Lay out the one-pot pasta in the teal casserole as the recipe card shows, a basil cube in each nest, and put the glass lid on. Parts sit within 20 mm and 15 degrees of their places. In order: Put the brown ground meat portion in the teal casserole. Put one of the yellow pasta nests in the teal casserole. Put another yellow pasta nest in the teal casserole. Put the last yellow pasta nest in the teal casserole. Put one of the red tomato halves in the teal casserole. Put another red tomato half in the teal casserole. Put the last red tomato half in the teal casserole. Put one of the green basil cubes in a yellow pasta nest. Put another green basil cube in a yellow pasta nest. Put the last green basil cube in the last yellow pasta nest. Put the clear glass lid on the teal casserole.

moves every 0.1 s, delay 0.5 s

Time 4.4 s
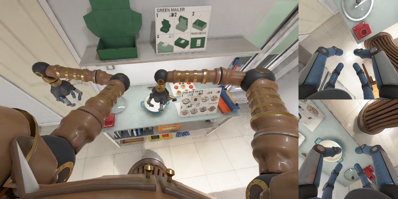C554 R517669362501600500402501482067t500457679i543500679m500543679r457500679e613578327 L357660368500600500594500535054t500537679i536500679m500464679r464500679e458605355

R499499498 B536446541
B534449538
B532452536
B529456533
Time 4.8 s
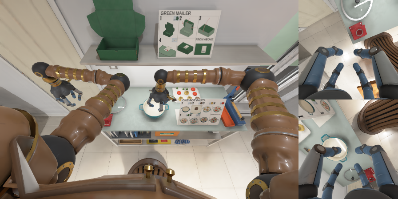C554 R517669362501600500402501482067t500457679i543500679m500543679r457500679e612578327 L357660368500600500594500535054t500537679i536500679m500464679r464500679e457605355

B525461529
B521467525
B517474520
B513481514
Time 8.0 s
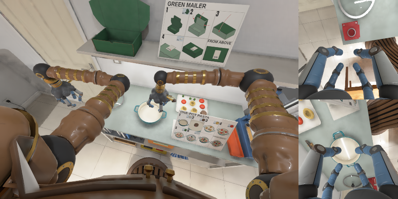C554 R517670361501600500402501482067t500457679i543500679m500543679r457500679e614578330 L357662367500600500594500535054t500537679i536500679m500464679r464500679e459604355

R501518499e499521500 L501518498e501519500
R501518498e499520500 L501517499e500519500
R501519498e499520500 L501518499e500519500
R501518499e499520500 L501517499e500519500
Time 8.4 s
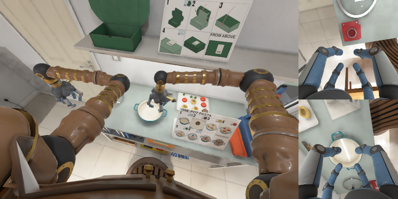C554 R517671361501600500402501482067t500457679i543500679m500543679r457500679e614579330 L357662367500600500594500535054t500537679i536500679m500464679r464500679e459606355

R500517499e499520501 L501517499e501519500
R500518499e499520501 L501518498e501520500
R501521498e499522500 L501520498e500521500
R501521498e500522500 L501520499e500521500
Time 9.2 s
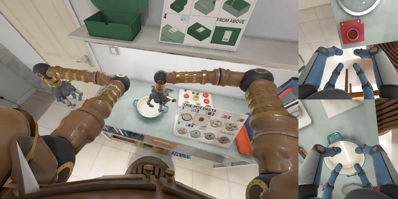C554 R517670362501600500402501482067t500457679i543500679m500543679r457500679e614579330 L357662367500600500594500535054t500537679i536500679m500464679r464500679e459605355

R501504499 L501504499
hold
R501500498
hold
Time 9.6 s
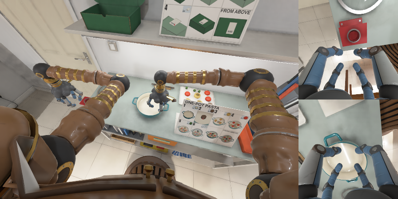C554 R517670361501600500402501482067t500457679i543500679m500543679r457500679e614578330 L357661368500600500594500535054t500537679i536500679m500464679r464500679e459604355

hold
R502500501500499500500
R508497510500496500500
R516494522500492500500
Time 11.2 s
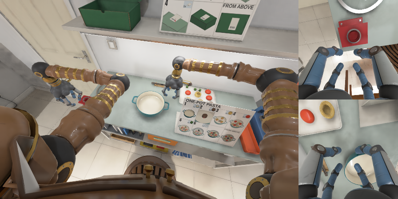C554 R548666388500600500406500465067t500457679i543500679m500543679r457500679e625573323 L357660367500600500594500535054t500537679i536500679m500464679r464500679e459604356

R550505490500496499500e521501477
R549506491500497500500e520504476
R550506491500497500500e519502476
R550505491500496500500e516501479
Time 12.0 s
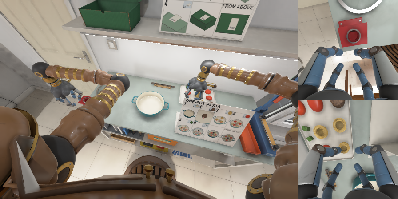C554 R592671385499600500409500459067t500457679i543500679m500543679r457500679e647573302 L357660368500600500594500535054t500537679i536500679m500464679r464500679e458605356

R548505491500497500500e509504483
R545507492500497499500e507504485
R534511494500498499500e503507492
R520514496500498499500e500508497
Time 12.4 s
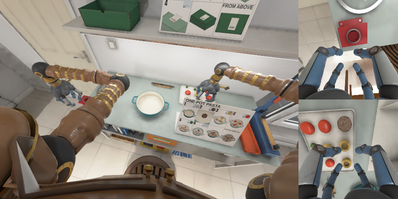C554 R615673381500600500412500453067t500457679i543500679m500543679r457500679e655573291 L357660368500600500594500535054t500537679i536500679m500464679r464500679e458604356

R508509498
R501501499
hold
hold
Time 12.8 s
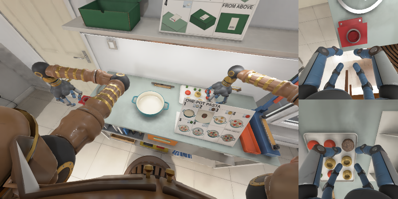C554 R635676378499600500414499449067t500457679i543500679m500543679r457500679e660574281 L357660368500600500594500535054t500537679i536500679m500464679r464500679e458605356

R499499499
hold
R499506499
R498518499
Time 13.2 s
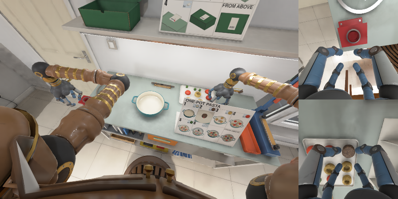C554 R639680377500600500415500448067t500457679i543500679m500543679r457500679e660576280 L357660368500600500594500535054t500537679i536500679m500464679r464500679e458604356

R497525499
R498523498
R499517498
R499511499
R498507499e496504506
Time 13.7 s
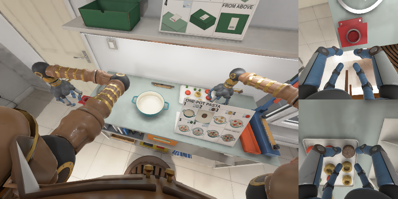C554 R639681377500600500415500448067t500457679i543500679m500543679r457500679e660577280 L357660368500600500594500535054t500537679i536500679m500464679r464500679e458604356

hold
hold
hold
hold
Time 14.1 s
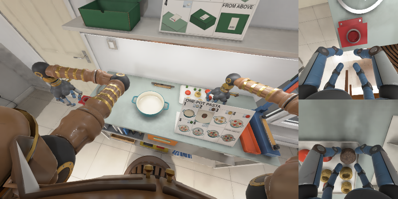C554 R638691377500600500415500448067t500457679i543500679m500543679r457500679e659583281 L357660368500600500594500535054t500537679i536500679m500464679r464500679e458604356

hold
hold
R500498500
hold
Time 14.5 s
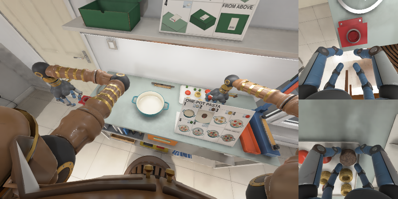C554 R638693377500600500415500448067t500457679i543500679m500543679r457500679e658584281 L357660368500600500594500535054t500537679i536500679m500464679r464500679e458605356

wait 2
Rt500506500i495500500m500495500r505500500
hold
Rt500506500i495500500m500495500r505500500
Rt500506500i495500500m500495500r505500500
Rt500506500i495500500m500495500r505500500
Rt500503500i495500500m500499500r505500500
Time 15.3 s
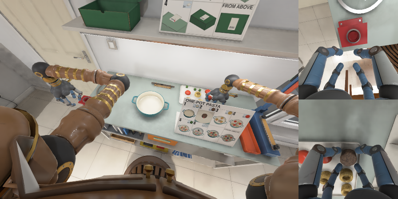C554 R638693377500600500415500448067t500457679i543500679m500543679r457500679e658584282 L357660368500600500594500535054t500537679i536500679m500464679r464500679e458605356

Rt500503499i498500499m500497499r503500499
Rt500506497i494500497m500492497r507500497
Rt500509496i489500495m500488495r511500495
Rt500509496i488500495m500486495r513500495
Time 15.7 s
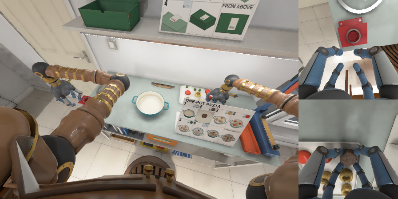C554 R638693377500600500415500448053t500465679i537500679m500537679r463500679e658584282 L357660368500600500594500535054t500537679i536500679m500464679r464500679e458605356

R499496499m500487495r512500495
R499490499
R499483499
R499477499
R499473499
R499474499e501486503
R499482499e500489503
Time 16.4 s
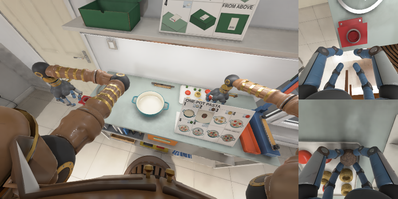C554 R638693377500600500415500448049t500467679i535500678m500536679r465500679e658584281 L357660368500600500594500535054t500537679i536500679m500464679r464500679e458605356

R500491499
hold
hold
R486494504
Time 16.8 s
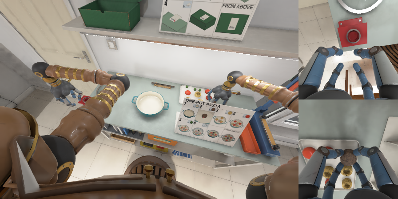C554 R638684377500600500415500448049t500467679i535500678m500536679r465500679e660579280 L357660368500600500594500535054t500537679i536500679m500464679r464500679e458605356

R471488509
R460484512e489495522
R454483513500500500500e486493527
R452482514e484492529
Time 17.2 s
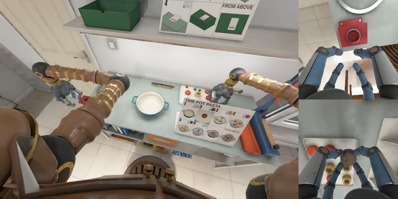C554 R638679377500600500415500448049t500467679i535500678m500536679r465500679e660576280 L357660368500600500594500535054t500537679i536500679m500464679r464500679e458605356

R452482513e483495528
R451482509e482496528
R450483506e482496526
R449488503e481498526
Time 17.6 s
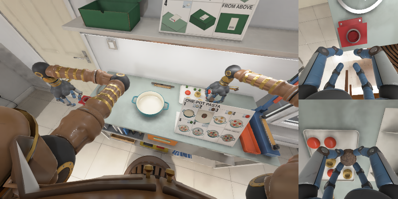C554 R628676381500600500415500448049t500467679i535500678m500536679r465500679e658574285 L357660368500600500594500535054t500537679i536500679m500464679r464500679e458605356

R448493500e481501524
R447496499e478502526
R447497499e477504525
R448499499e475504526
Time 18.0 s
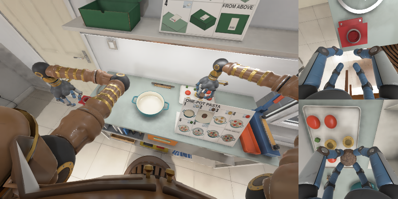C554 R610669386500600500414500448049t500467679i535500678m500536679r465500679e652571296 L357660368500600500594500535054t500537679i536500679m500464679r464500679e458605356

R447500499e473505526
R447502499e471506526
R448503499e469508525
R448505498500500501500e468509524
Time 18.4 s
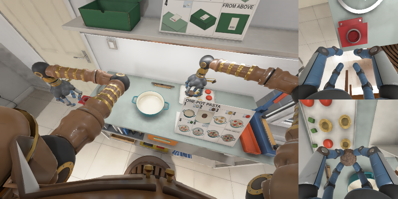C554 R587665388500600500414500448049t500467679i535500678m500536679r465500679e644569306 L357660367500600500594500535054t500537679i536500679m500464679r464500679e458604356

R448506498e467507523
R449508495
R450508492
R451508489
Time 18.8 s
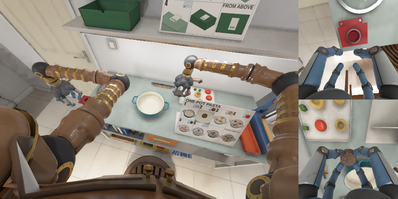C554 R561665388500600500414500448049t500467679i535500678m500536679r465500679e633571317 L357660367500600500594500535054t500537679i536500679m500464679r464500679e459604356

R451508486e465508517
R452508485e464506516
R454507485
R463506487
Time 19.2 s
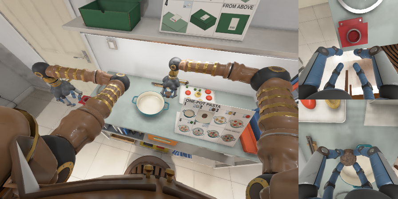C554 R538668388500600500414500448049t500467679i535500678m500536679r465500679e619574327 L357660367500600500594500535054t500537679i536500679m500464679r464500679e459605355

R473505489
R487502493
hold
hold
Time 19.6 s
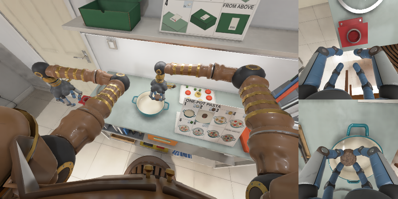C554 R515672383500600500414500448049t500467679i535500678m500536679r465500679e605577335 L357660367500600500594500535054t500537679i536500679m500464679r464500679e459604355

R501499499
hold
R501499499
hold
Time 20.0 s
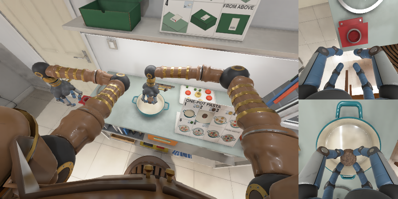C554 R503675379500600500414500448049t500467679i535500678m500536679r465500679e596581338 L357660367500600500594500535054t500537679i536500679m500464679r464500679e459605355

Ri489499496r512501495
R501499499
hold
R501502499
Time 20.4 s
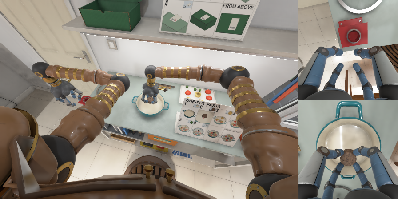C554 R503675379500600500414500448049t500467679i535500678m500536679r465500679e596581338 L357660367500600500594500535054t500537679i536500679m500464679r464500679e459605355

R501516498e496507500
R501530498
R501533498
R501529498
R502520499
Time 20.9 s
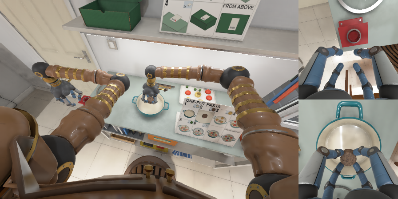C554 R503675379499600500414499448049t500467679i535500678m500536679r465500679e596581337 L357660367500600500594500535054t500537679i536500679m500464679r464500679e459605355

R501512499
hold
R501500498
hold
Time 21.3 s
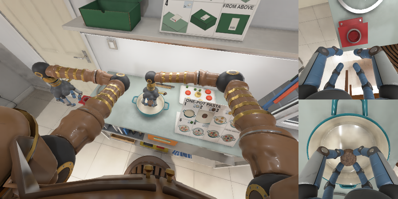C554 R503688379500600500414499448049t500467679i535500678m500536679r465500679e595586337 L357660367500600500594500535054t500537679i536500679m500464679r464500679e459605355

R501499499
Rt500506498i492500497m499491497r509500497
Rt500502499i497500499m500497499r503500499
Rt500499500i501500500m500501500r499500500
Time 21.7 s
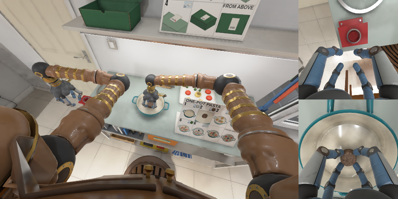C554 R503693379499600500414499448049t500467679i535500678m500536679r465500679e594591336 L357660367500600500594500535054t500537679i536500679m500464679r464500679e459605355

Rt500499500i501500500m500501500r499500500
Rt500498500i502500500m500502500r498500500
Rt500498500i502500500m500502500
Rt500493500i505500500m500505500r495500500
hold
Rm500502500
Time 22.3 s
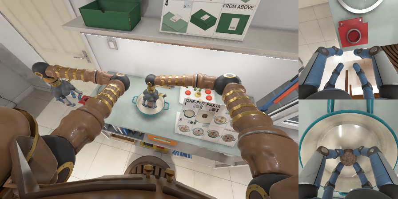C554 R503693379499600500414500448052t500466679i536500679m500537679r464500679e594591336 L357660367500600500594500535054t500537679i536500679m500464679r464500679e459605355

hold
R501498499
R501488499e498492503
R501476498e502485503
R501467498e503484503
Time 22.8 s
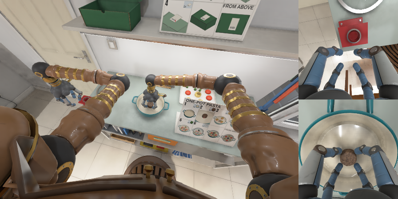C554 R503693379499600500414500448064t500458679i541500679m500542679r459500679e594591336 L357660367500600500594500535054t500537679i536500679m500464679r464500679e459605355

R500463499e503482503
R500467499
R500476499
R501487499
hold
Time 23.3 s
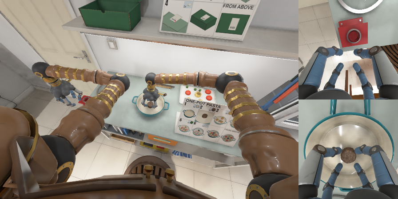C554 R503688379500600500415500448064t500458679i542500679m500542679r458500679e595587337 L357660367500600500594500535054t500537679i536500679m500464679r464500679e459605355

hold
hold
Rt500497501i506500502m500503501r495500501
Rt500481505i522500505m500519505r475500506
